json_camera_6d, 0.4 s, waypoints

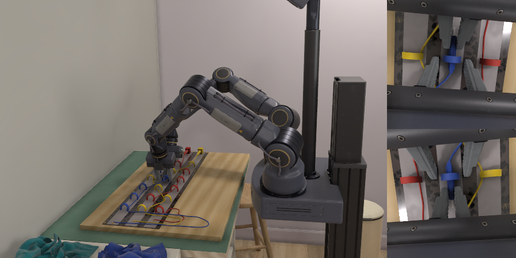R -110 191 1844, -6 99 -12, -97 -3 22, 10. L -120 200 1805, 11 80 59, 97 3 -22, 41. Base. Camera 1478, -3 -97 -25
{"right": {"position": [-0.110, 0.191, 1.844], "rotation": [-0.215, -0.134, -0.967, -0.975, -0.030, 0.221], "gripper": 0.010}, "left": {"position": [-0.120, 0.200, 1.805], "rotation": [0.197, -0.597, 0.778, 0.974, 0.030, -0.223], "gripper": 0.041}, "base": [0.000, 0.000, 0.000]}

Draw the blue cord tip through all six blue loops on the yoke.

{"right": {"position": [-0.102, 0.183, 1.880], "rotation": [-0.215, -0.135, -0.967, -0.975, -0.030, 0.221], "gripper": 0.001}, "left": {"position": [-0.111, 0.191, 1.840], "rotation": [0.197, -0.596, 0.778, 0.974, 0.030, -0.223], "gripper": 0.041}, "base": [0.000, 0.000, 0.000]}
